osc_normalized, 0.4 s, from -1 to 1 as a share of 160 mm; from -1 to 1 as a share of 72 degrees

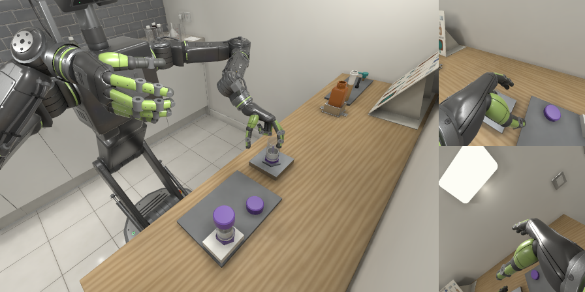R 499 -119 1314, 55 80 -22, 81 -58 -11, 96, tips 15 -12 123, 21 106 124, 4 106 125, -13 107 122, -28 104 102. L 554 160 1003, 35 -48 -81, -80 -60 1, 81, tips 15 1 125, 24 -95 125, 7 -95 126, -10 -41 64, -22 -39 57. Base. Camera 801 -326 1452, -51 57 -64, 78 63 -7

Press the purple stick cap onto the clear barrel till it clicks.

[-0.002, -0.005, 0.001, 0.000, 0.000, 0.000, -1.00, 0.000, 0.000, 0.000, 0.000, 0.000, 0.000, 0.000, 0.000, 0.000, 0.000, 0.000, 0.000, 0.000, 0.000, 0.000, 0.156, -0.481, -0.255, -0.002, -0.004, -0.007, -0.70, 0.000, 0.000, 0.000, 0.000, 0.000, 0.000, 0.000, 0.000, 0.000, 0.000, 0.006, 0.008, -0.001, 0.001, 0.014, 0.000, 0.000, 0.000]
